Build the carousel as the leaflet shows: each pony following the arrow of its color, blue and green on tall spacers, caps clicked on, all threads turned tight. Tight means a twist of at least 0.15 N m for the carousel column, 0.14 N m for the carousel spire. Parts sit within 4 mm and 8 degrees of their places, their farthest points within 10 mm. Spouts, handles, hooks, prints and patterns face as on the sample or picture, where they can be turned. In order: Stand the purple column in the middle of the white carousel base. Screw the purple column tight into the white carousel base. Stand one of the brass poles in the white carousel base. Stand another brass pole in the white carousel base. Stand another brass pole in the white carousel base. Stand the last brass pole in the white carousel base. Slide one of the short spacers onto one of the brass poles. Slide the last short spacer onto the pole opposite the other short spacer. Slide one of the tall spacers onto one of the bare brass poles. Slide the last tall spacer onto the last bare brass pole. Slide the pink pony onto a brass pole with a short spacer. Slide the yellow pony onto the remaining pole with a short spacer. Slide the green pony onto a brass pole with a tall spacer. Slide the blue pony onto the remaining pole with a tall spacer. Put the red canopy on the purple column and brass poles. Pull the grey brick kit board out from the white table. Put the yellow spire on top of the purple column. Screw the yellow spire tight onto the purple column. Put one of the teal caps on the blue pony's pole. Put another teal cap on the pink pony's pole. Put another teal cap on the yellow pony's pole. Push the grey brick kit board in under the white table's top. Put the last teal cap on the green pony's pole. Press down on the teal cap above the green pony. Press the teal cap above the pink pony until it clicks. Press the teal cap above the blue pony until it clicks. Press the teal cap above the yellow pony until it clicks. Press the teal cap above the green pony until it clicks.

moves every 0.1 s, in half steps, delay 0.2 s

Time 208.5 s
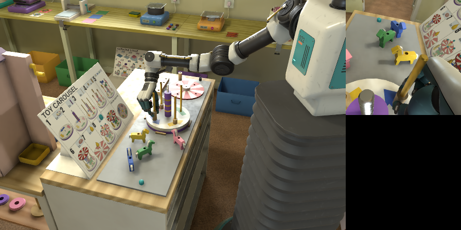C536 R477700526529593477440499420007t515531624i515562625m507544570r491541562l479539556e549640531

hold
hold
hold
hold
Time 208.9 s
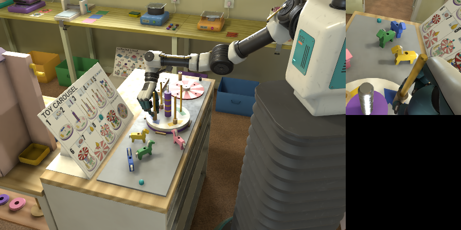C536 R478700526529593476440498420007t515531624i515562625m507544570r491541562l479539556e549639532

R502496496502500499500
R502496496503500501500
hold
R503496498
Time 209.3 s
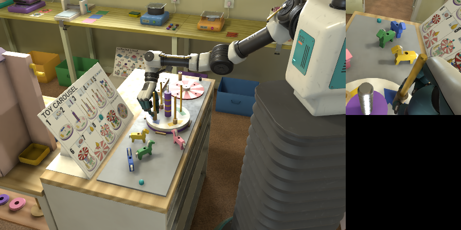C536 R478700526529593476440498420007t515531624i515562625m507544570r491541562l479539556e549639531

hold
hold
Rt500502500i500498500
Rt500501500i500499500
Rt500498500i500502500
